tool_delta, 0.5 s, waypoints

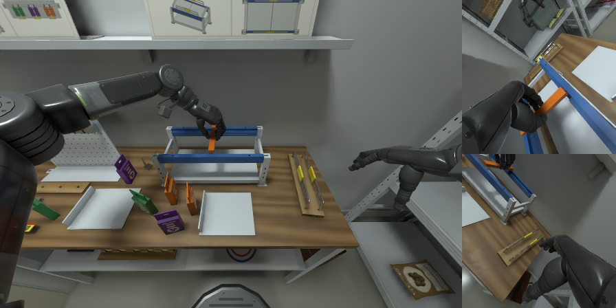R 348 309 223, 0 100 0, -26 0 97, 96, tips 15 -12 123, 21 106 124, 4 106 125, -13 107 122, -28 104 102. L -69 340 458, 3 99 16, -100 2 10, 15, tips 16 -33 124, 21 -63 125, 4 -62 125, -13 -57 121, -28 -59 109. Base. Head 0 37. Camera 522, 0 68 73, 100 0 0

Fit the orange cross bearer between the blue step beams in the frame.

R500500500500500500500 L503501520500500500485t501486496i500509497m500505498r500501500l500500500 B500500500 E500500
